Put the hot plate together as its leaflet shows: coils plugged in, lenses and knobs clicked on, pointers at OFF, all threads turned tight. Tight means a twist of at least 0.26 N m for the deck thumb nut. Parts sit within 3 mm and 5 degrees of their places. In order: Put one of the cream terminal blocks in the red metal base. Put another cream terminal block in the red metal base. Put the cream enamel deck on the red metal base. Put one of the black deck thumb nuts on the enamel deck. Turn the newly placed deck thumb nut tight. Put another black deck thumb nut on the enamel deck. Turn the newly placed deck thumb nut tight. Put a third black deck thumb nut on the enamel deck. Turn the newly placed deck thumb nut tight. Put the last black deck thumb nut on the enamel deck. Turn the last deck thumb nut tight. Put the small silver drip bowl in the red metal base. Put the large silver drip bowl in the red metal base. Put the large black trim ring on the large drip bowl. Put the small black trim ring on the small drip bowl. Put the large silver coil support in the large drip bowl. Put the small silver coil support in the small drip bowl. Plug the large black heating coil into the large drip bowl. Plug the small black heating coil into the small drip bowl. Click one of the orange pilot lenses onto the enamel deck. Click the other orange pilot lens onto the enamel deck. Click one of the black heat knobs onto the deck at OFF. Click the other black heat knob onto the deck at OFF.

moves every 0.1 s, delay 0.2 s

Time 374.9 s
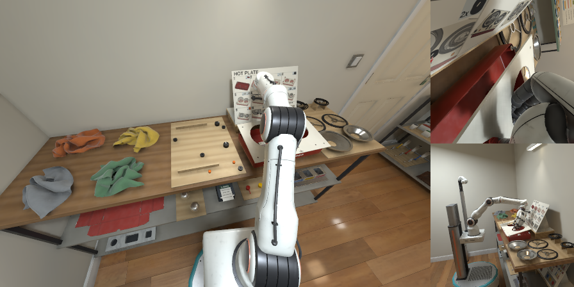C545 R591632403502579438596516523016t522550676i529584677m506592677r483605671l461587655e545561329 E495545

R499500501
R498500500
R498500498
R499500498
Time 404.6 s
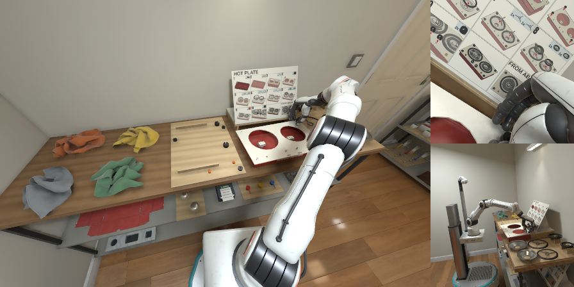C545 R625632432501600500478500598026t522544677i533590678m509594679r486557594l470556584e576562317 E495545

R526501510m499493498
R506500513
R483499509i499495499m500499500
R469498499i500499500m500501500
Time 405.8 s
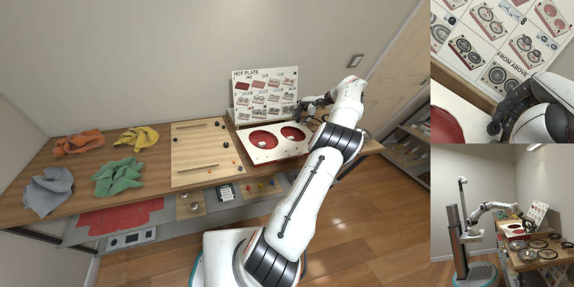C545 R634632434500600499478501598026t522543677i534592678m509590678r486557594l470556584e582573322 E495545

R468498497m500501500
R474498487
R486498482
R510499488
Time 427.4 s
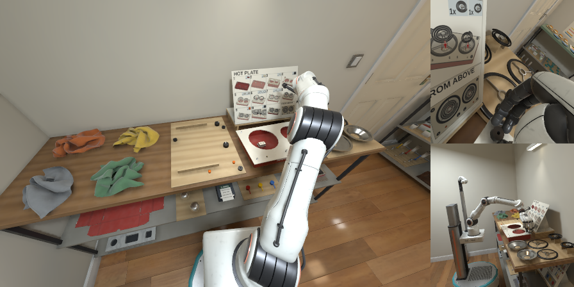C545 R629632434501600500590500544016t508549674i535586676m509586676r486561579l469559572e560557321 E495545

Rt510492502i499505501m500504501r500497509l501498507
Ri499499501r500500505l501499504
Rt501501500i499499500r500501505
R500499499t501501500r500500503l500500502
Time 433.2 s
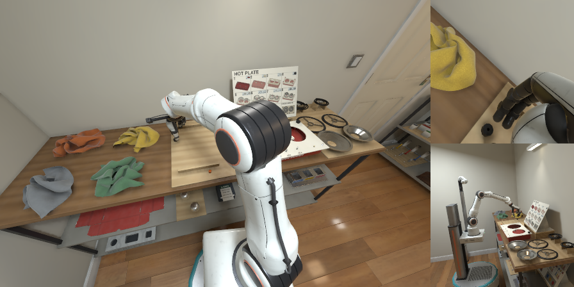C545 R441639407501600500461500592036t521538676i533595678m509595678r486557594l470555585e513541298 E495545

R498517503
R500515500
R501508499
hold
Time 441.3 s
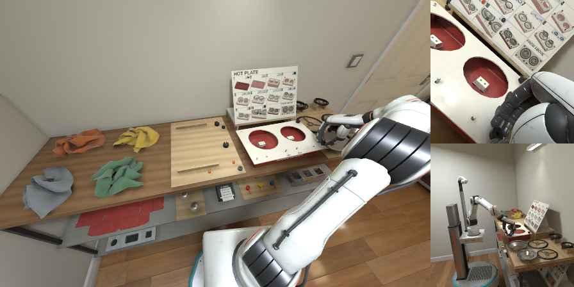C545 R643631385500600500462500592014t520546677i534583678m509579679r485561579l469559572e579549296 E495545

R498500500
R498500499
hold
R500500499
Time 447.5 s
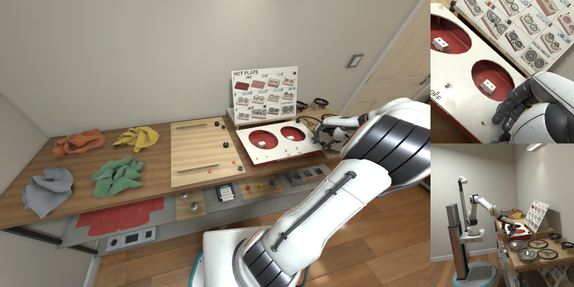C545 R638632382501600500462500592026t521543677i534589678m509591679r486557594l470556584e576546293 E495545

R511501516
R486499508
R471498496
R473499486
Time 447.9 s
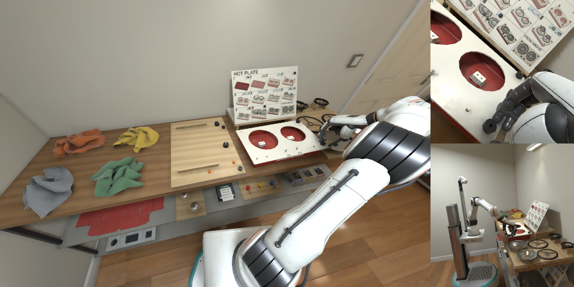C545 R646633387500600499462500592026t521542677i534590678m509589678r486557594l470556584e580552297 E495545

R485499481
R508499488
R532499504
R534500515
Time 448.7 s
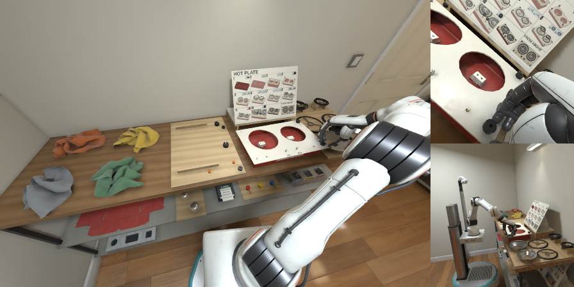C545 R647633386500600500461500592026t521543677i534590678m509589678r486557594l470556584e582553297 E495545

R484499495
Rt502504499
Rt501501500
hold
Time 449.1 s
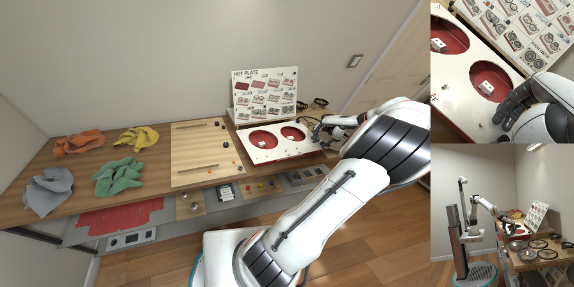C545 R638632385501600500462500592025t521543677i534589678m509589678r486557594l470556584e575547294 E495545

R499499499t500499500
R499499497
R499499490
R503499485
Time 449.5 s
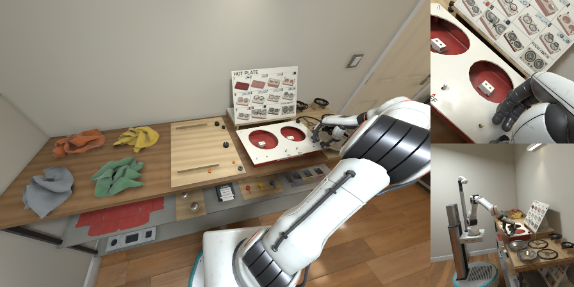C545 R638633385500600500462500592025t522543677i534589678m509589678r486557594l470556584e575547294 E495545

R521499496
R536499511
R524501516
R499500513
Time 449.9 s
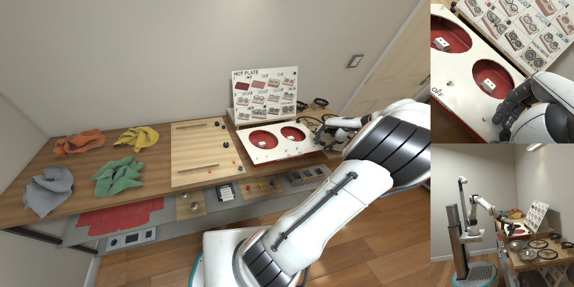C545 R644632383500600500461500592027t522543677i534591678m509593679r486557594l470556584e581551296 E495545

R476498502
R468498490
R477498482t502502500
R494499482
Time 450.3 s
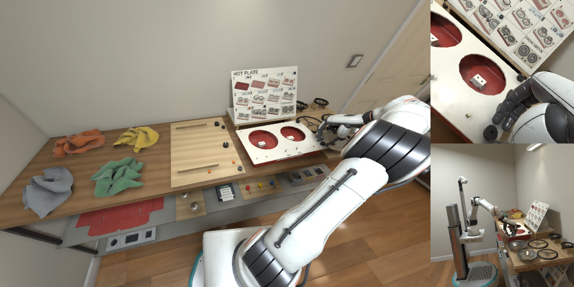C545 R642633386500600499462501592028t519540677i534590678m509589678r486557594l470556584e577548295 E495545

R521499496
R537500511m500498499
R524501516m500495498
R499501513
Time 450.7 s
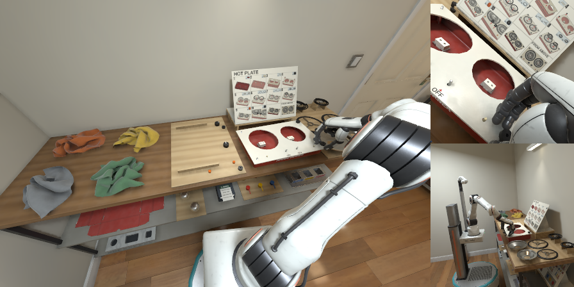C545 R644632383501600500461500592027t521544677i534590678m509593679r486557594l470556584e581551296 E495545

R477499502
R469499490
R477499483t503501500
R494498483
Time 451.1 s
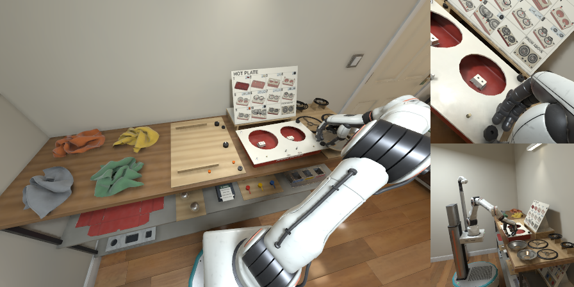C545 R642633386501600499462501592027t518541677i534590678m509589677r486557594l470556584e577548295 E495545

R521498496
R537499511m500499500
R524501516m499495499
R500501513
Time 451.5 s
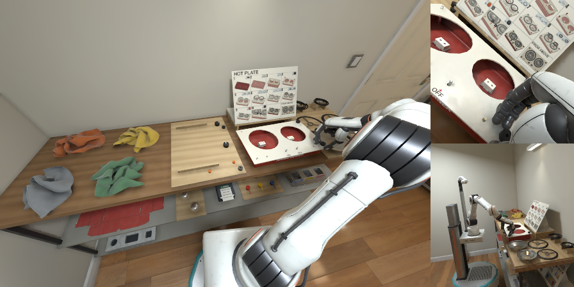C545 R644632383501600500462500592027t522543677i534590678m510593679r486557594l470556584e581550296 E495545

R477499502
R469499490
R477499482
R495499482
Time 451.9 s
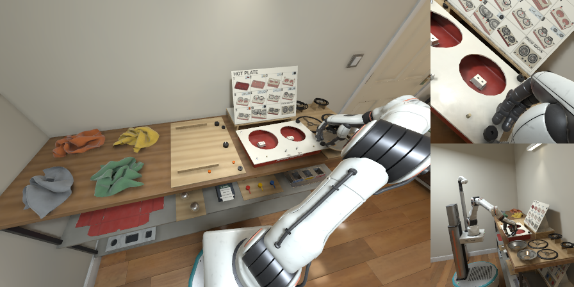C545 R643633387500600499462501592026t519542677i534590678m509589678r486557594l470556584e579550297 E495545

R522499496
R537499511m500498499
R525501516m500495498
R499501513
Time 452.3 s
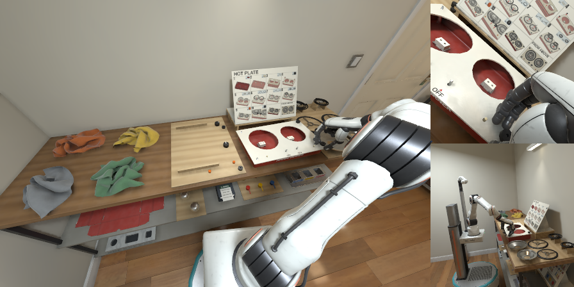C545 R644632383501600500461500592027t522543677i534590678m509593679r486557594l470556584e581551296 E495545

R477498503i500497499
R468499491
R477499482
R494499482t503504499i500501500
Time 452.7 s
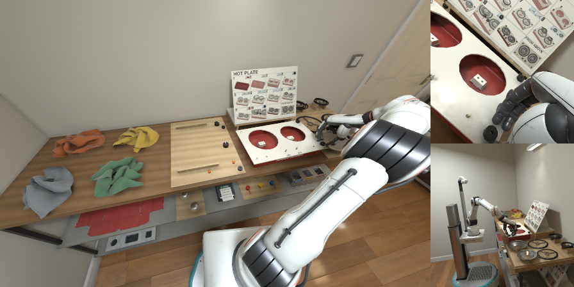C545 R642632386500600499462501592028t518540677i534589678m509590678r486557594l470556584e577548295 E495545

R522498495
R537499511
R524501516t499499500
R499501513
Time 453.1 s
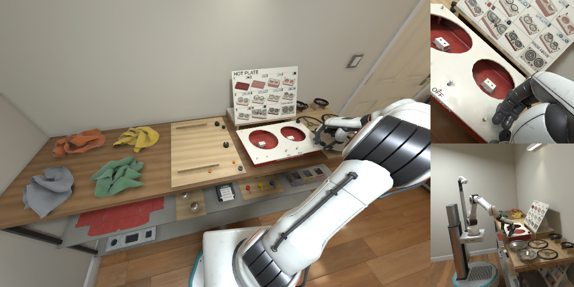C545 R642632382501600500462500592027t522544676i534589678m510594679r486557594l470556584e577547294 E495545

R477499502i499497500
R469498490i500499500
R478498482t504502500
R494499483t505504500
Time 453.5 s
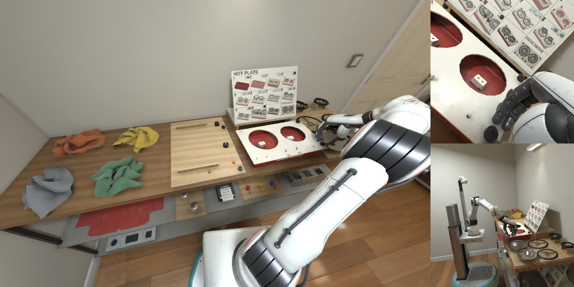C545 R642633386501600499462501592028t517540677i534589678m509590678r486557594l470556584e577548295 E495545

R521499496t501501500
R537499511
R524501516m499495499
R500501513
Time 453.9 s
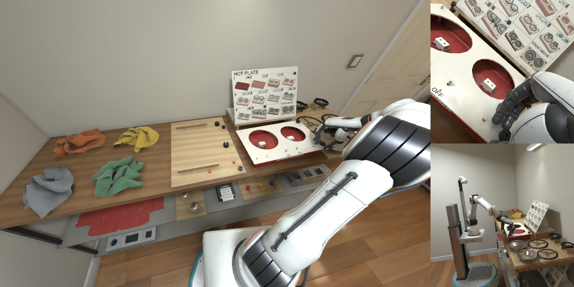C545 R644632383501600500461500592027t522543677i534590678m510593679r486557594l470556584e581551296 E495545

R477499502i499498500
R469498490
R478498482
R495499482t503504500
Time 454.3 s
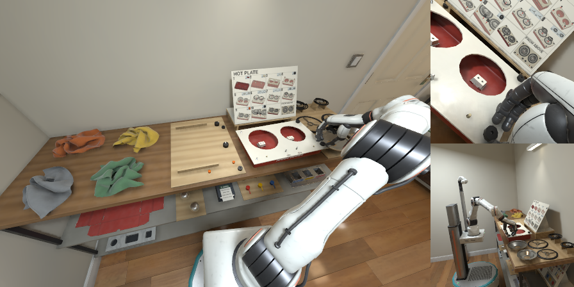C545 R642633386501600499462501592028t517540677i534590678m509589678r486557594l470556584e577548295 E495545

R521499496t501501500
R537500511m500499499
R525501516m499495498
R500501514
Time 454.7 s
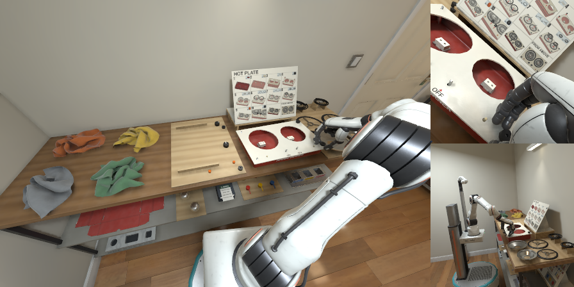C545 R641632382501600501461500592027t522544677i533589678m510594680r486557594l470556584e577547294 E495545

R477499503i500497499
R469498490
R477498482i500501500
R494499482i500501500
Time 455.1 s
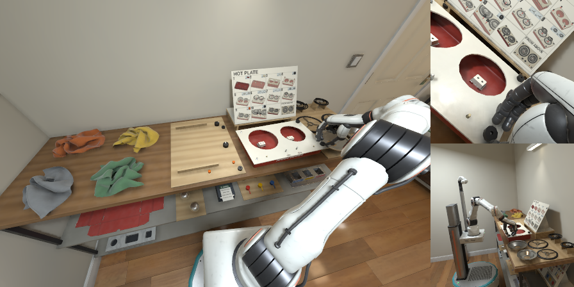C545 R642633386501600499462501592028t517540677i534589678m509590678r486557594l470556584e577548295 E495545

R521499495t500501500
R538500510
R532501510
R514501503
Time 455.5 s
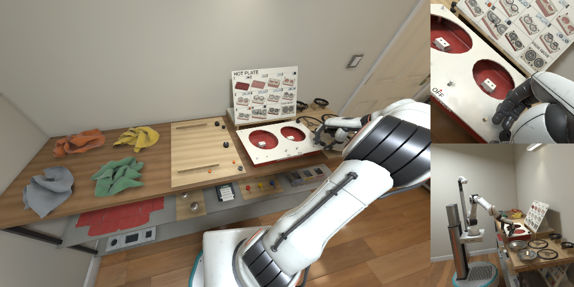C545 R644632383501600500461500592027t522543677i534590678m509593679r486557594l470556584e581550296 E495545

Ri499494499
Ri499494499
R499499499i498493499
R494499505i498492498
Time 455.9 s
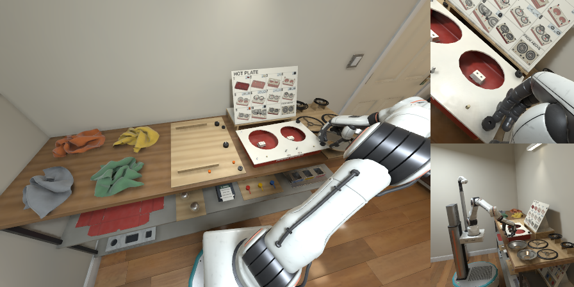C545 R649632385500600500462500592027t521543677i535594679m509590678r486557594l470556584e583553297 E495545

R487499509i499492498
R476499502
R472498491i501501500
R486499490i501503501
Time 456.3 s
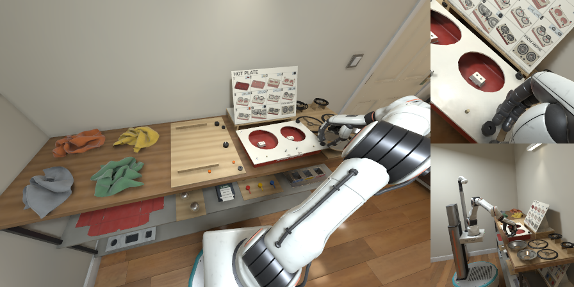C545 R645633387500600500462500592023t521543677i533586677m509590678r486557594l470556584e579550297 E495545

R506500495i500500501m500497500
R512501498i500497501m500495500
Ri500495500m500495500
Ri500494500m500495500
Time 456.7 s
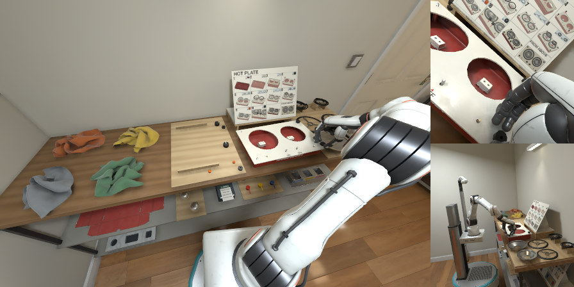C545 R642633385501600500462500592023t521543677i534587678m509588678r486557594l470556584e578549295 E495545

Ri500494500m501500500
Rt501506499i499497499m500498499r500500499
Rt502518495i498492496m499492496r500501497l500500498
Rt503532489i497485493m499485493r500500496l500500496
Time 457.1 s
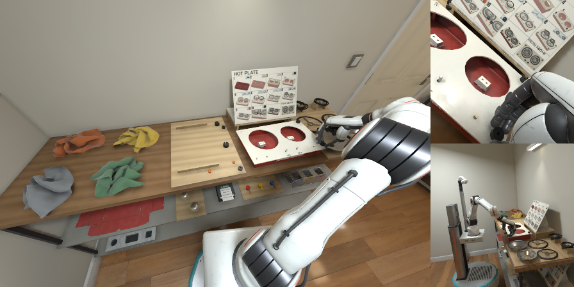C545 R643633385500600500462500592019t521543677i534583679m509585678r486557594l470556584e579549295 E495545

Rt504538485i496480492m499482491r500500496l501501496
Rr500500496l501501496
R499499499500501500500i496479492m499481491r500500496l501501497
R499499499500510500500r500501496l500501497
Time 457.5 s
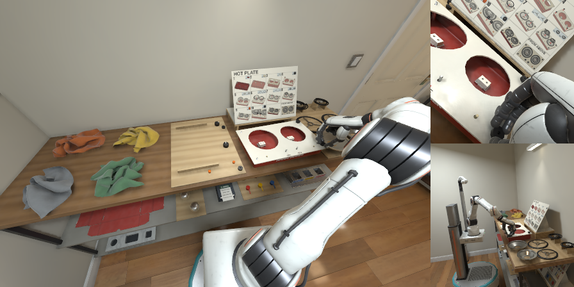C545 R643633385500600500462500592013t522548676i534583678m508583677r486557589l470557580e579549295 E495545

R499499499500520500500t503536485r500501496l500501497
R499499499500525499500
R499499499500526499500r499501496l500501497
R500499499500525499500t508536485i496482492l500501497
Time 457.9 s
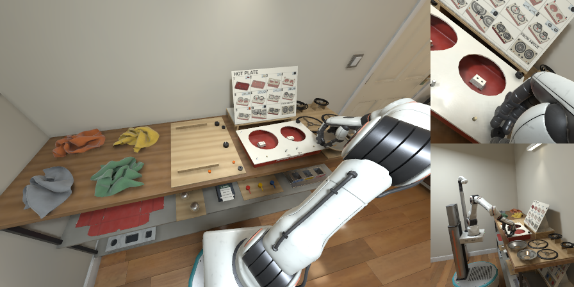C545 R643633385499600500481500598012t519548676i534581678m508583677r486558584l470558576e573544292 E495545

R501499499500524498500
R501499499500525498500t513536485i496484493r500502498
R501499499500526499500
R501499498500524499500t517536485i495486494m499479490r500502499
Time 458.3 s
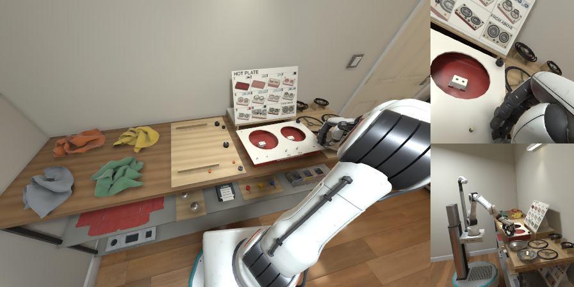C545 R642633385500600500519500598010t513549675i535578676m509584678r486559581l469559573e564539287 E495545

R501499498499523499500
R502499498499523499500t520536485m498477489
R502499498499523499500
R502499498499522499500
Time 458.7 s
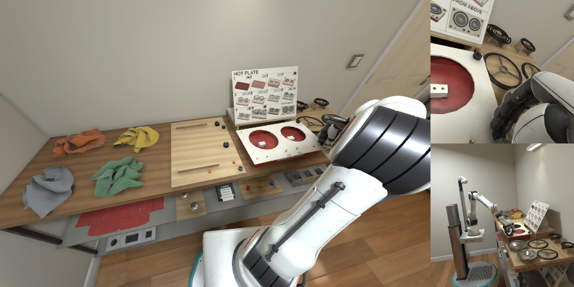C545 R642632385500600500552500585010t511550674i534578677m510586678r486561580l469559573e558537285 E495545

R502499497499522499500t522536485i496485494
R502499497499521499500
R503499497499514499500t524536485
hold
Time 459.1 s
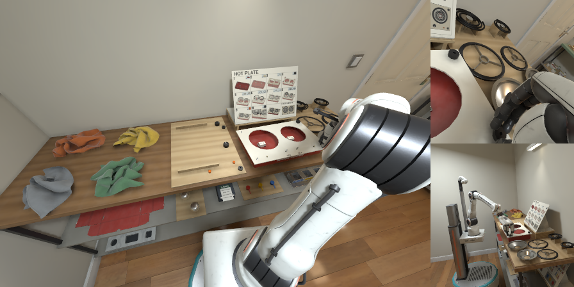C545 R642632385500600501575499566010t511550674i534578677m508586678r486561580l469559573e555536285 E495545

Rt527537484m499476488
hold
Rt518529490i497489496m499481492
Rt508510498i499496499m499493498
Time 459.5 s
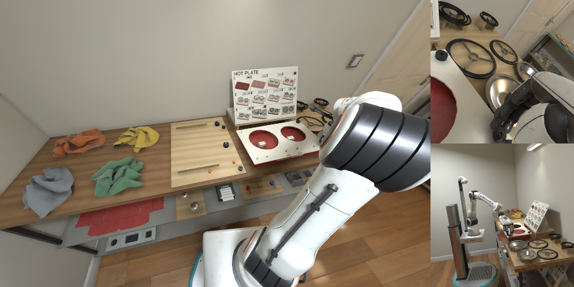C545 R642632386501600501580499560010t510550674i534577677m509586678r486561580l469559573e555536286 E495545

Rt500499500i500501500m499500500
Rt500499500i499502500m499501500
Rt501498500i499503500m500502500
Rt502498500i499503500m500502500
Rt504495500i500509500m500505500r500499502l500499502
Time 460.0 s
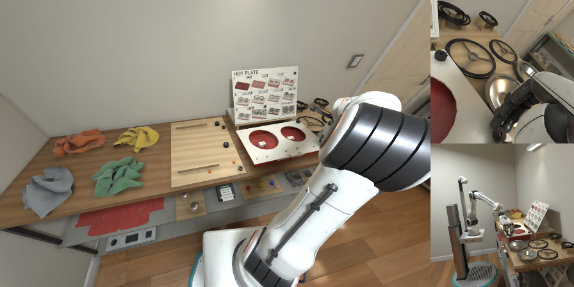C545 R642632386501600500580499560014t508548675i534578677m508588678r486561580l469559573e555536286 E495545

Rt508491501i500514500m500509500r500498506l500498505
Rt508493502i500514500m500505500r500498505
Rt507496502i500508501r500498509l501498508
Rt505499501i500501501
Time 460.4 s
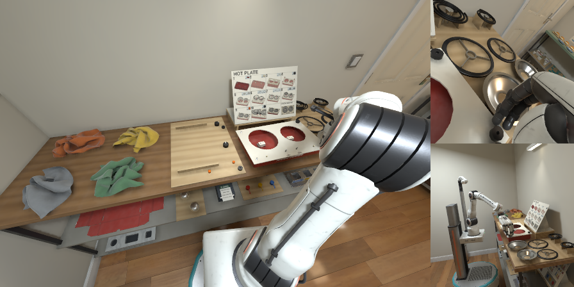C545 R642632385501600500581499559031t515540675i534591677m508595678r486559584l469557576e555536286 E495545

Rt504500501r500499506l501499505
Rt503500500i500498500
Rt503500500r500500502
Rl500500501
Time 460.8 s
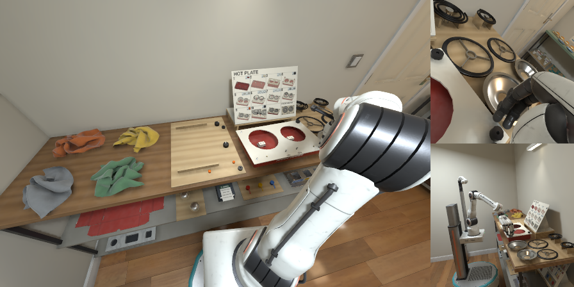C545 R642632385501600500581499559034t521539677i534594678m508595678r486557593l470555584e555536286 E495545

R499500500500499500500t501501500m500499500
R499500500500491500500t500504499i499497499m500497499r500500499l500500499
R499500499500483500500t500508498i499496499m500496498r500500496l501501496
R500500498501479501500t499500500i500499500m501500500r500500501l501500500
R500499499501478501500i500501501r500500502
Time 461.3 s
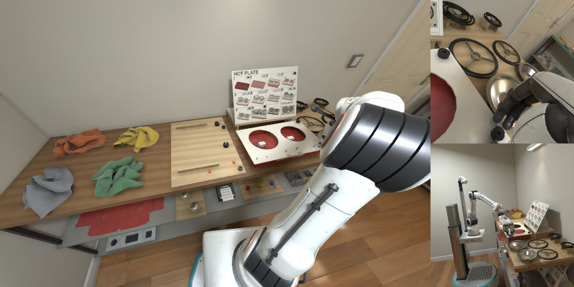C545 R642632385501600499572500569027t522543676i533592677m508592677r486557592l470556583e555536285 E495545

R500499499501479500500i501502501
R500500499501478500500l500500501
R500500499501477501500i500501500
R500500500501476501500i500501500
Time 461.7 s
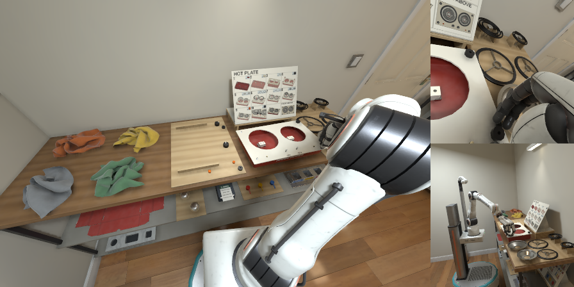C545 R642632385502600499546500589031t521540676i534593678m509593678r486557594l470555584e559537286 E495545

R500499500501471501500i500501500
R500499499500469501500
R500499499500468501500
R500500499500469501500i500499500
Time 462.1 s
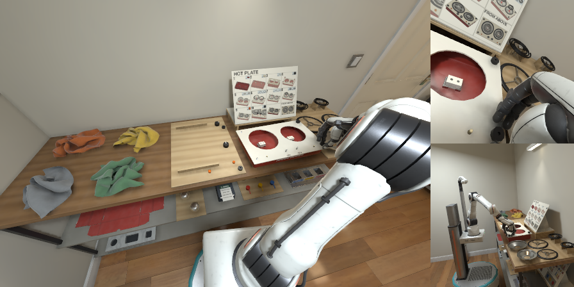C545 R643632385502600499505501600032t521540676i534594678m509593678r486557594l470555585e567541289 E495545

R500500499500473502500
R500500499500479502500t500503500i500496500m500497500
R500500499500488501500t500504500i500495500m500495500
Rt500504500i500494500m500495500
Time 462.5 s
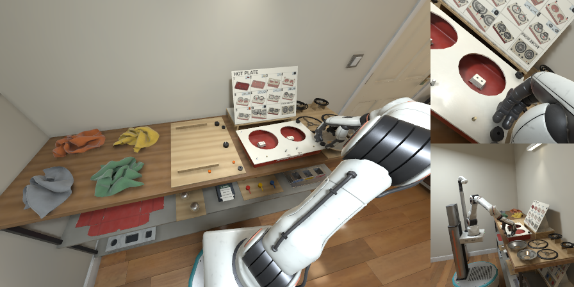C545 R643633385501600500465500594030t521541676i534592678m509593678r486557594l470555585e577548295 E495545

R499499498t500504500i500494500m500495500
Rt500503500i500494500m500495500
Rt500504500i500494500m500495500
Rt500499500i500499500m500495500
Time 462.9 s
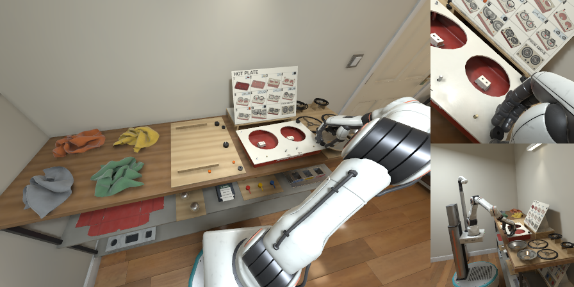C545 R643633385501600500461500592020t521545676i534586678m509587678r486557594l470555585e578549295 E495545

R499500499t501507498i499495498m499496498r500500499l500500499
Rt502523493i497488496m499490495r500500496l500501497
Rt504536486i496481493m499484492l501500496
Rt505539484i496480492m499483491r500500496l501501496
Rt505539484i496479492m499482491r500500496l501501496
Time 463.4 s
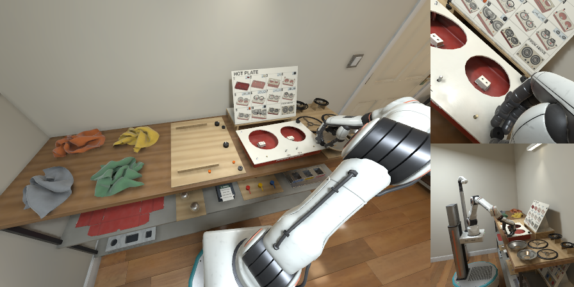C545 R643633385501600500462500592014t521547676i534583678m509583677r486557591l470556582e579549295 E495545

R499499499500502500500r500500496
R499499499500512500500r499501496l500501497
R499499499500521500500r499501496l500501497
R499499499500525499500
